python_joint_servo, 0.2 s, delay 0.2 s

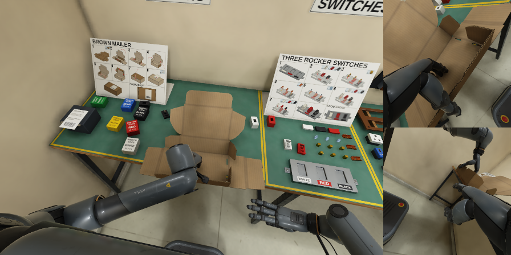R joints -20 45 -13 97 101 -61 -99, 302 -263 752, 6 31 -95, 19 93 31, 74, tips 21 57 116, 33 143 97, 6 153 101, -22 144 97. L joints 8 31 -55 116 6 -79 44, 404 67 852, -22 13 -97, -93 28 25, 95, tips 17 8 123, 29 -103 124, 6 -104 124, -18 -104 121. Torso joints 766. Base. Head 10 52. Camera 122 13 1514, 61 11 -79, 17 -98 0
right.servo_j([-0.354, 0.783, -0.225, 1.695, 1.770, -1.067, -1.719])
right.gripper.move(0.074)
right.move_thumb(0.021, 0.057, 0.116)
right.move_index(0.033, 0.143, 0.097)
right.move_middle(0.006, 0.153, 0.101)
right.move_ring(-0.022, 0.144, 0.097)
left.servo_j([0.133, 0.545, -0.951, 2.024, 0.098, -1.383, 0.768])
left.gripper.move(0.095)
left.move_thumb(0.017, 0.008, 0.123)
left.move_index(0.029, -0.103, 0.124)
left.move_middle(0.006, -0.104, 0.124)
left.move_ring(-0.018, -0.104, 0.121)
torso.move(0.766)
base.move(0.000, 0.000, 0.000)
head.move(0.175, 0.907)

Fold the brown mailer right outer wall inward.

right.servo_j([-0.353, 0.787, -0.223, 1.699, 1.769, -1.068, -1.712])
right.move_ring(-0.022, 0.144, 0.096)
left.servo_j([0.135, 0.543, -0.950, 2.007, 0.129, -1.386, 0.757])
left.gripper.move(0.090)
left.move_thumb(0.017, 0.005, 0.123)
left.move_middle(0.006, -0.100, 0.126)
base.move(0.000, 0.000, -0.001)
